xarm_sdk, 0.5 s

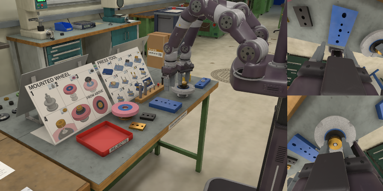R 444 -139 99, 0 0 -100, -59 -81 0, 43. L 466 69 143, 0 1 -100, -11 -99 -1, 62. Base. Camera 31 1370 711, 38 -83 -42, -91 -42 0
right.set_servo_cartesian([443.5, -139.0, 98.7, -179.9, 0.2, -36.1])
right.set_gripper_position(390)
left.set_servo_cartesian([466.3, 68.5, 143.3, -179.5, 0.3, -6.2])
left.set_gripper_position(559)
base.move(0.0, 0.0, 0.0)

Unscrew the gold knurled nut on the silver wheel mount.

right.set_servo_cartesian([444.5, -139.1, 98.9, -179.7, -0.4, 32.2])
right.set_gripper_position(300)
left.set_servo_cartesian([466.5, 68.5, 143.1, -179.5, 0.3, -6.2])
base.move(0.1, 0.0, 0.0)
